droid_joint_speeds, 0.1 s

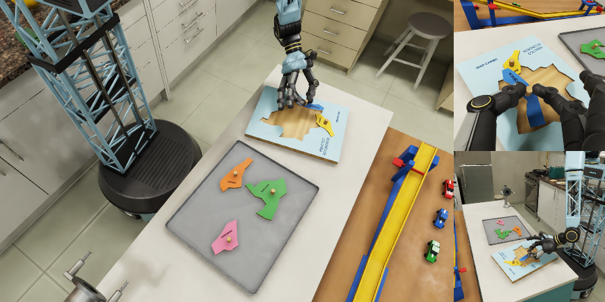R joints -29 80 11 89 82 -61 64, 719 237 886, 57 -55 -61, -60 -78 14, 8, tips 0 -17 175, 30 94 176, 0 14 177, -30 95 176. Torso joints 804. Camera 779 -567 1698, -23 48 -85, 90 44 0

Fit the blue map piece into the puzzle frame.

[-0.03, 0.15, 0.03, -0.19, 0.06, -0.03, -0.04, 1.00, 0.000, 0.000, 0.000, 0.000, 0.000, 0.000, 0.000, 0.000, 0.000, 0.000, 0.000, 0.000, 0.000]
